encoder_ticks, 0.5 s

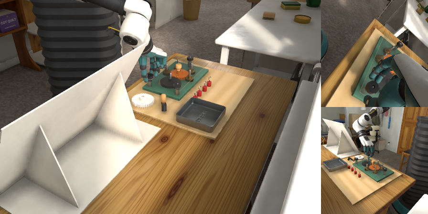R joints -13 61 80 102 -62 -83, 300 -494 62, 0 0 -100, 53 85 0, 33, tips 15 23 124, 23 70 125, 6 71 125, -10 40 66, -21 39 60. Torso joints 417. Base. Camera 305 -1421 550, 3 83 -56, 100 -3 1
1894,2737,2962,3204,1348,1104,33,15,23,124,23,70,125,6,71,125,-10,40,66,-21,39,60,417,0,0,2048

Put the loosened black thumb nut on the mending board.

1991,2693,2897,3149,1183,974,9,16,42,120,23,58,123,6,59,122,-10,40,64,-21,39,58,417,0,0,2048
